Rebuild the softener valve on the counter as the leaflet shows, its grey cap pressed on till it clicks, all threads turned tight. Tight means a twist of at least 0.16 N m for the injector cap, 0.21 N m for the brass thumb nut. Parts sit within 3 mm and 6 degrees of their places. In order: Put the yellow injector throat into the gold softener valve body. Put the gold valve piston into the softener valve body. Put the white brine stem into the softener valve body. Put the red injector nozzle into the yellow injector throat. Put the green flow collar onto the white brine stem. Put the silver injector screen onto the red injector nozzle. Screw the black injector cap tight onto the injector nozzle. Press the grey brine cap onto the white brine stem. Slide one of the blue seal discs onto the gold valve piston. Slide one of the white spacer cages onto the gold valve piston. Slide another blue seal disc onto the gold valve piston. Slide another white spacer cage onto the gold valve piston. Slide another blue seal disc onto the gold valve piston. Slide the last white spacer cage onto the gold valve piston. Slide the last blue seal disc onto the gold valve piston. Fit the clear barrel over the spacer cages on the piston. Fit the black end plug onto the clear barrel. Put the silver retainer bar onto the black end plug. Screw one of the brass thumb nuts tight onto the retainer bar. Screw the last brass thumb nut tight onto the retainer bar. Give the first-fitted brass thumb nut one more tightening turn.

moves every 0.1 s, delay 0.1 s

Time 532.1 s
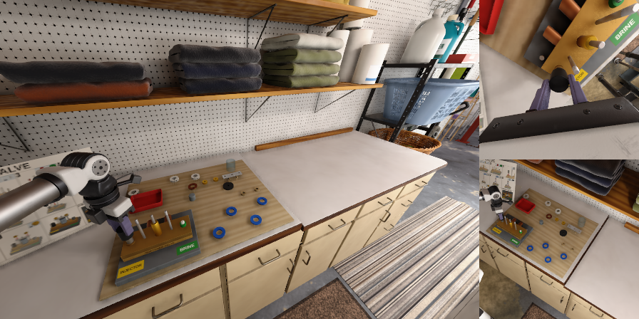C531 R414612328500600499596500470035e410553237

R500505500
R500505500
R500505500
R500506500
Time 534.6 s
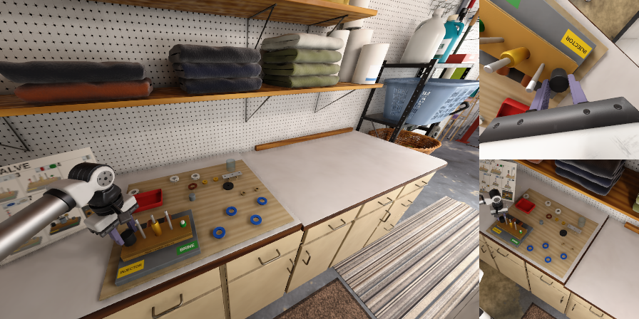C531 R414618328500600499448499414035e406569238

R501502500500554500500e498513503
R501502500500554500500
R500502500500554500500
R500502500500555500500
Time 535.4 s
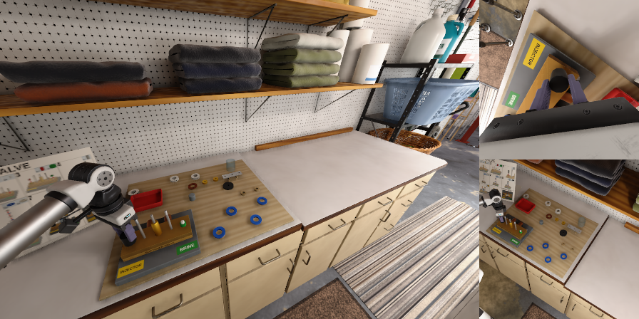C531 R414618328500600500411500546035e405573239

R500502500500554500500
R500502500500554500500e500500500
R499502500500554500500e501493499
R499502500500554500500
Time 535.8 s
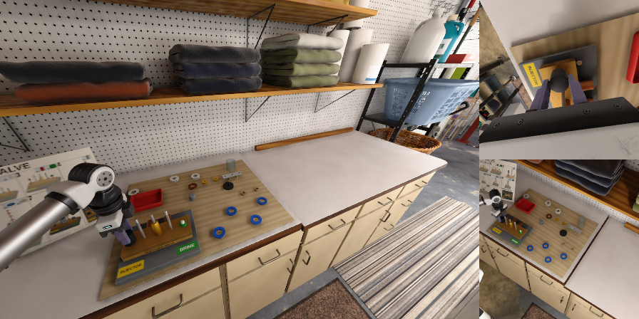C531 R414618328500600500471500596035e405575239

R499502500500554500500
R499502500500554500500
R500502501500554500500e500499500
R500502501500554500500e501492499
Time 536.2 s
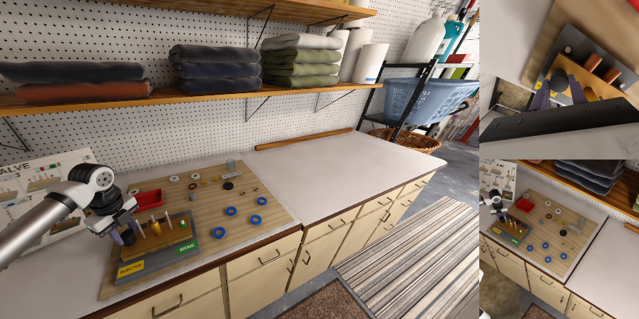C531 R414618328500600499548500588035e405575239

R499502501500554500500
R499502501500554500500
R500502501500551500500
R500502501500532500500
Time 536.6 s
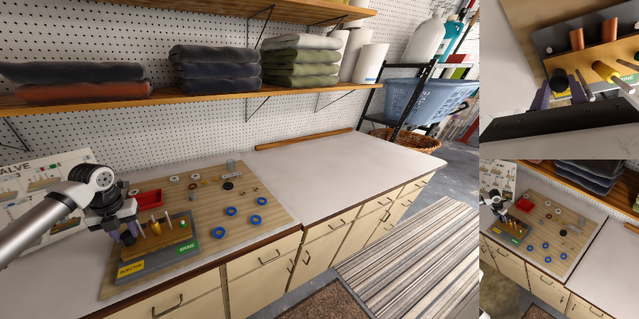C531 R414619328500600499596500527035e405575239

R500502501500512500500
hold
hold
R500500500
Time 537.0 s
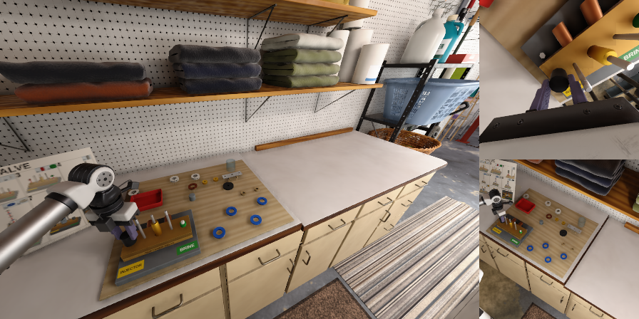C531 R414619328500600499600500498035e405576239

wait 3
R500500501500500500510
R500500500500500500504
hold
hold
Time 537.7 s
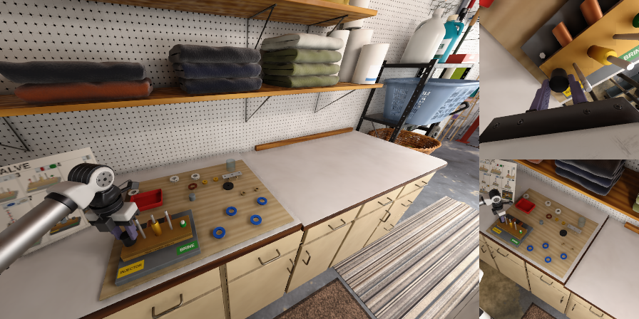C531 R414618327500600499600500498039e405576239

R500500500500499500500
R500501501500481500500
R500502501500458500500
R500501500500446500500
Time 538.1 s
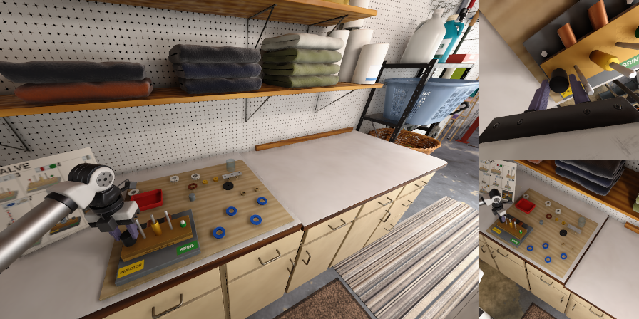C531 R414619328500600499598500518039e405576239

R500500500500444500500
R500500500500443500500
R500500500500443500500
R500500500500443500500
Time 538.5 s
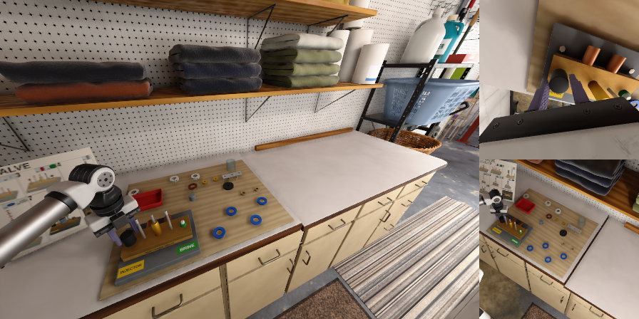C531 R414619328500600499551501586039e405572238

R500500500500443500500
R500500500500443500500
R500500500500443500500
R500500500500443500500
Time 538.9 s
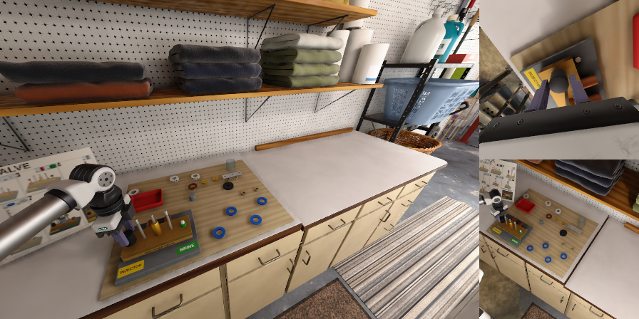C531 R414619328500600499469501595039e406567238

R500500500500443500500
R500500500500444500500
R500500500500444500500
R500499500501443500500e506481499
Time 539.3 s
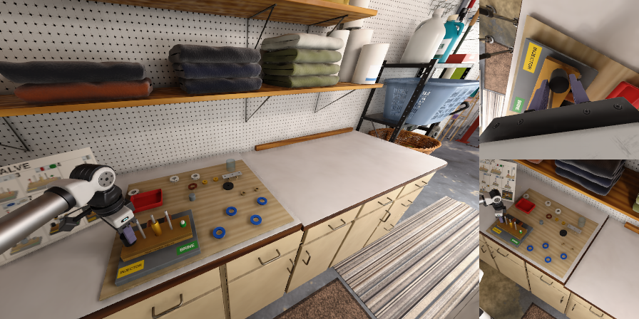C531 R414619328500600499405501530039e408560238

R500500500500443500500e503491499
R500500500500443500500e500500500
R500500501500443500500
R500500500500443500500e500500499
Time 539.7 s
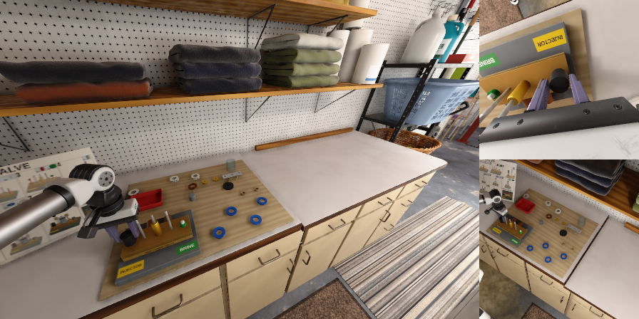C531 R414619328501600499410500457039e409557238

R500500500500443500500e499503499
R500500500500443500500e501498500
R500500500500443500500e500501500
R500500500500443500500
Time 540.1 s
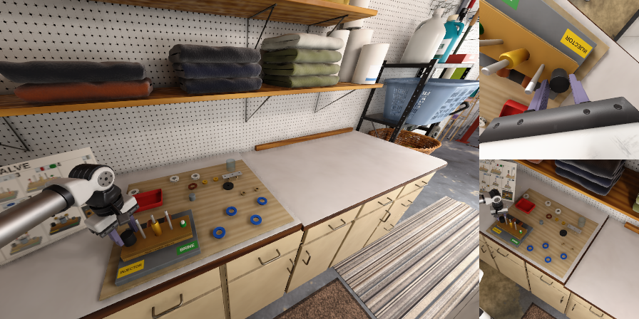C531 R414619328500600499474500404039e409556237

R500500500500443500500e498505500
R500499500499443500500
R500501500499443500500e502493501
R500500500500443500500
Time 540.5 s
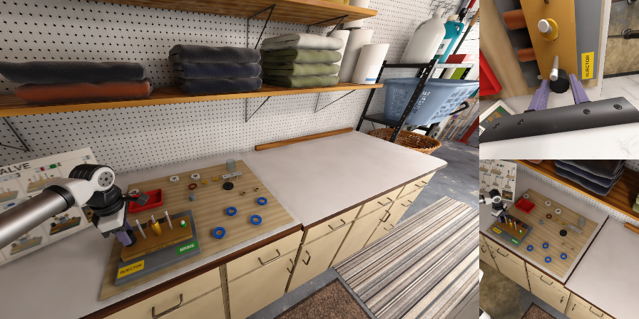C531 R414619328500600499555499417039e409557237

R501500500500445500500
R500499500500463500500
R500500500500485500500
hold
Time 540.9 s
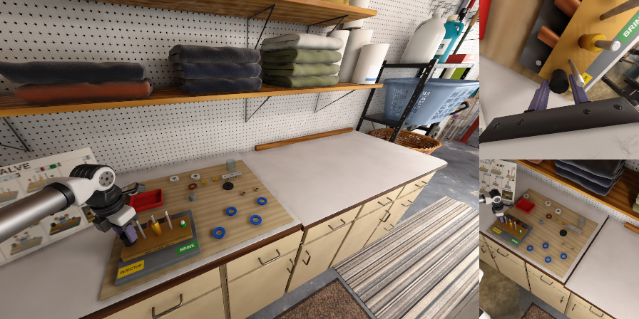C531 R414619328500600499594500467039e411551238

hold
R500500500500500500481
hold
hold
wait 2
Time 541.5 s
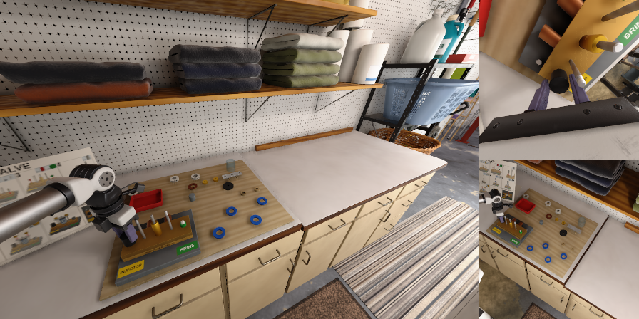C531 R414619328500600499595500468036e411551238

hold
R500500500500502500500
R500500500500518500500
R500500500500539500500
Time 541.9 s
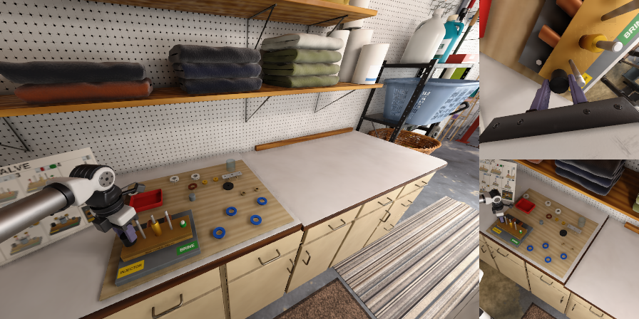C531 R414619328500600499593500464035e411551238

R500500500500550500500
R500500500500552500500e494518499
R500500500500553500500
R499500500500553500500
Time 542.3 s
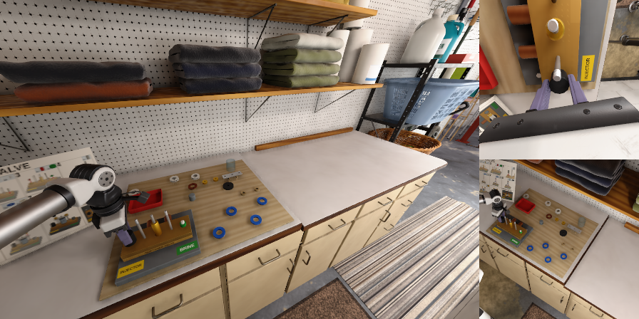C531 R414619328500600499545499411035e409556238

R499500500500553500500
R499500500500553500500
R499500501500553500500
R500500501500553500500e496515501
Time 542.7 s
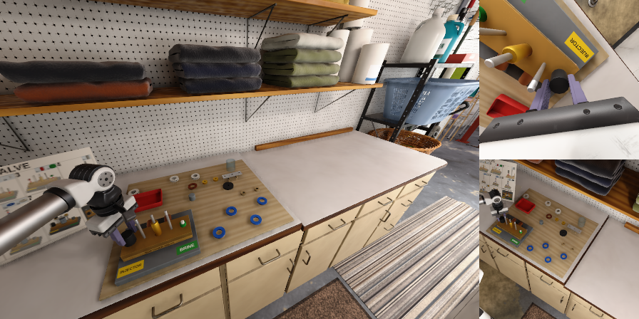C531 R414619327500600499468499405035e407562237

R500500501500553500500
R499500501500553500500
R500500501500553500500
R500500501500553500500
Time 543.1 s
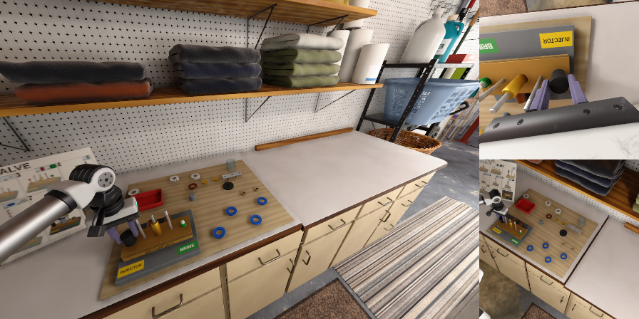C531 R414619327500600499410500456035e406568238

R500500501500553500500
R500500501500553500500
R500500501500553500500e498513503
R500500501500553500500
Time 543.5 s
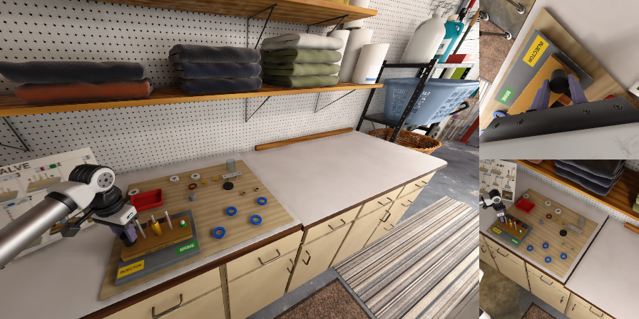C531 R414619327500600499406500534035e405572238

R500500501500553500500
R501500501500553500500e500497499
R501500501500553500500e501491499
R501500501500553500500
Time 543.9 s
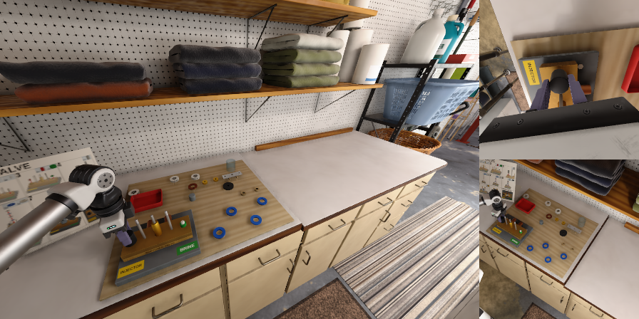C531 R414620328500600499458500591035e405575239

R501500501500553500500
R501500501500553500500
R501500500500553500500e500501501
R501500500500553500500e501493499
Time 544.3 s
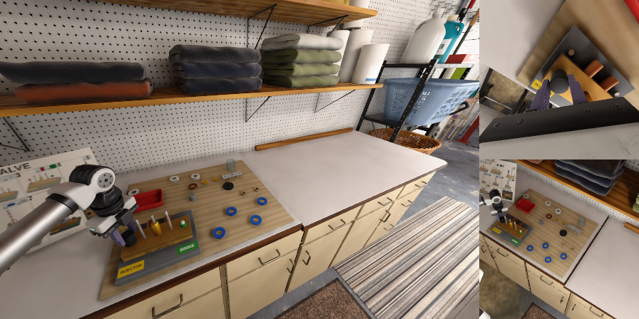C531 R414619328500600500544500590035e405576239

R501500500500553500500
R501500500500553500500
R501500500500554500500
R501500500500552500500
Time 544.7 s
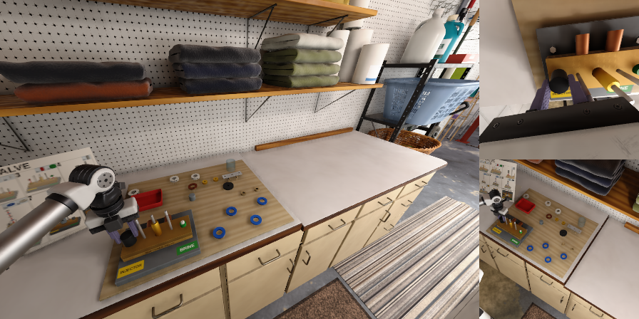C531 R414619328500600500595500531035e405576239

R500500500500535500500
R500500500500514500500
hold
hold
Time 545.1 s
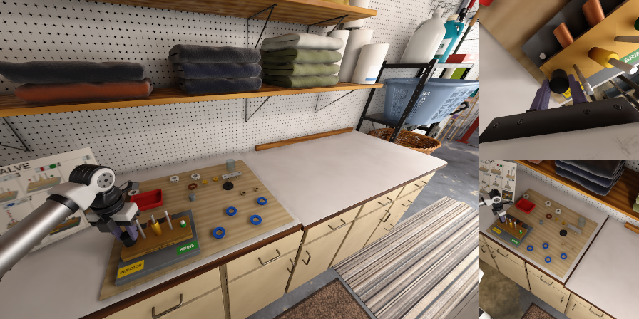C531 R414619328500600500600500500035e404578239

R500500500500500500510
R500500500500500500505
hold
hold
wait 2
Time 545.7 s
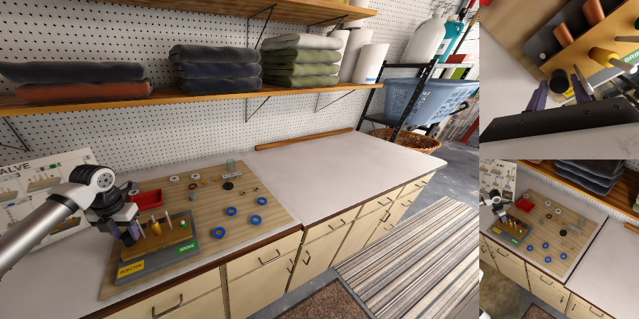C531 R414619328500600500600500500040e404578239

R500500500500491500500
R500500500500470500500
R500500500500451500500
R500500500499444500500
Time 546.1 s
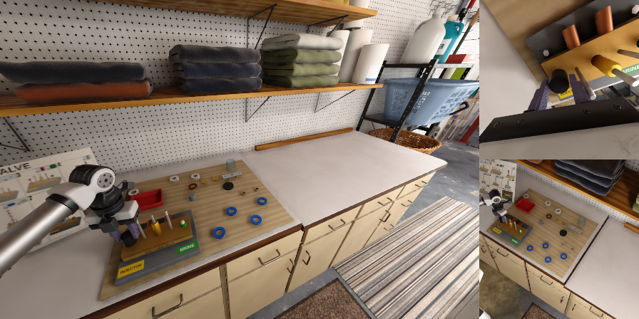C531 R414619328500600500596500530040e405577239

R500500500500443500500
R500500500500444500500
R501500499500444500500
R501500500500443500500
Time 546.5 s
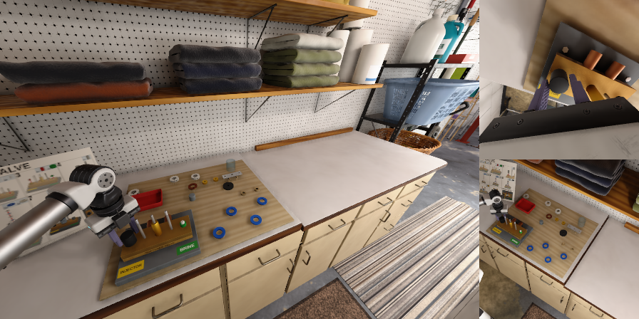C531 R414619328500600499541501591040e405573238

R500500500500443500500
R499500500500443500500
R500499500500443500500
R500499500500443500500
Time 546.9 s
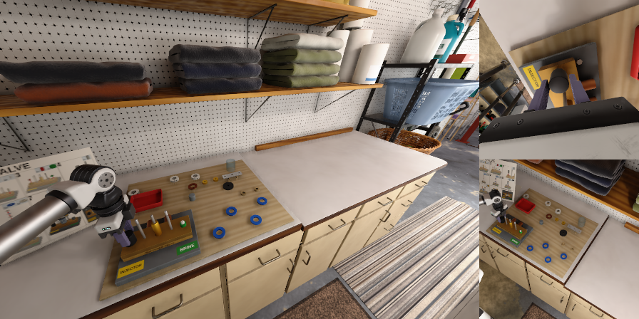C531 R414619328500600499458501591040e406568238

R500500500500444500500
R500500500500444500500e504484498
R500500500500443500500
R500500499500443500500
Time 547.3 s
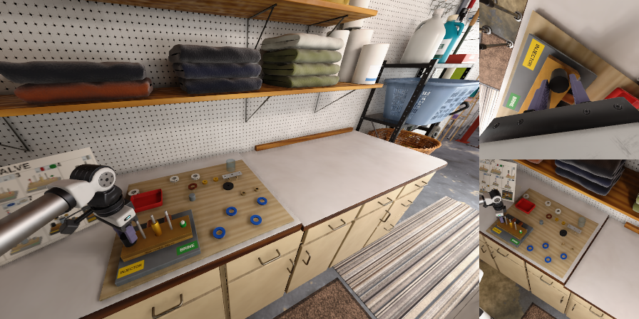C531 R414620328500600499402501518040e408560238

R500500500500443500500
R500500500500444500500e502495499
R500500500500444501500e500500500
R500500500500443501500
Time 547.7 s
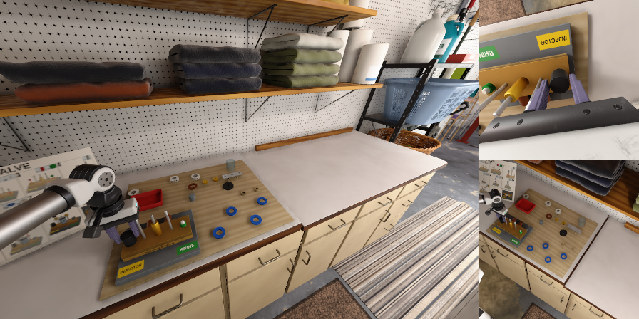C531 R414619328501600499415500447040e409557238

R500500500500443500500e499503500
R500500500500443500500
R499500501500443500500e500501500
R500499500500443500500e499503500
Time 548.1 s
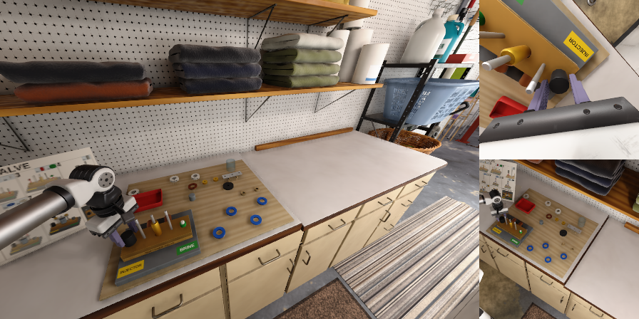C531 R414619327500600499484499401040e409557237

R501500500500444500500
R500500500500444500500e500500500
R500500500500443500500e500500500
R500501500500443500500
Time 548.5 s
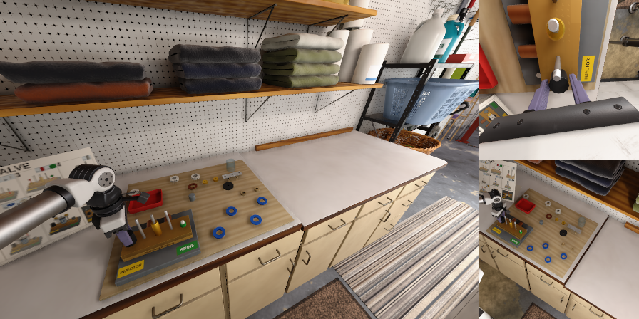C531 R414619328500600500564499423040e409557237

R500500500500452500500
R500500500500474500500
hold
hold
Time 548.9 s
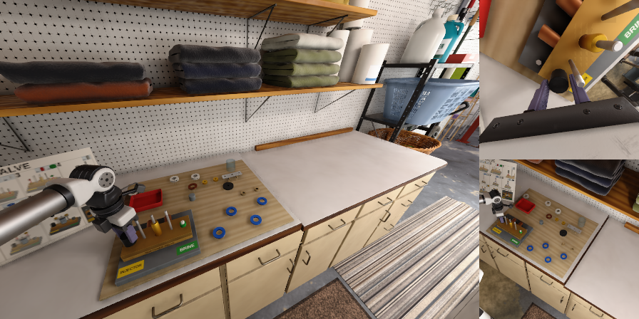C531 R414619328500600500595500468040e410553237

R500500500500500500481
hold
hold
hold
R500500500500502500500
